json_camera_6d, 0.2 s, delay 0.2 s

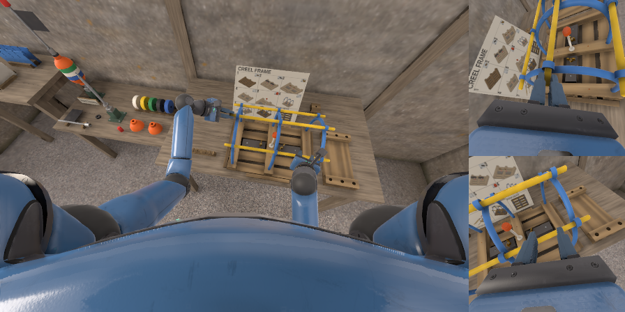R 302 2 697, 38 -39 84, 88 42 -21, 40. L -19 -197 779, 77 3 64, -15 98 14, 13. Base. Head 0 63. Camera 874, 0 -45 -89
{"right": {"position": [0.302, 0.002, 0.697], "rotation": [0.270, -0.822, -0.502, 0.883, 0.420, -0.212], "gripper": 0.040}, "left": {"position": [-0.019, -0.197, 0.779], "rotation": [0.621, 0.199, -0.758, -0.148, 0.980, 0.136], "gripper": 0.013}, "base": [0.000, 0.000, 0.000], "head": [0.002, 1.099]}

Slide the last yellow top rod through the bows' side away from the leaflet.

{"right": {"position": [0.302, 0.002, 0.697], "rotation": [0.268, -0.822, -0.502, 0.883, 0.418, -0.214], "gripper": 0.040}, "left": {"position": [-0.020, -0.197, 0.779], "rotation": [0.621, 0.199, -0.758, -0.147, 0.980, 0.137], "gripper": 0.030}, "base": [0.000, 0.000, 0.000], "head": [0.000, 1.100]}
